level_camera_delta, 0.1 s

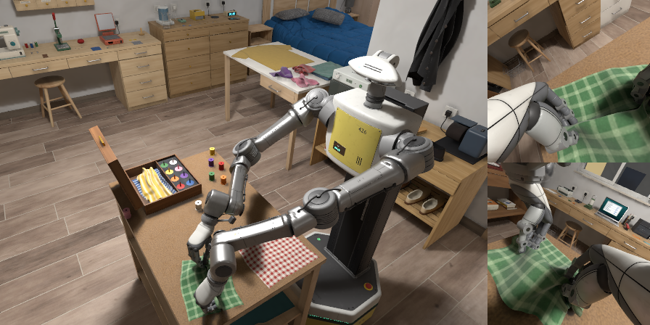R -123 1012 750, 12 98 -18, -71 -5 -70, 0, tips 19 52 130, 25 68 135, 6 55 138, -11 55 131. L -77 1028 615, 28 91 31, 76 -41 50, 9, tips 16 -35 134, 25 -59 136, 6 -61 135, -11 -64 131. Base. Camera 1054, 1 59 81, 100 -2 0

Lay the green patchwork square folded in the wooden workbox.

Rt499503499i499492497m500491495r500500500 L500500500500500500492t501496500i500506499m500505500r500504500
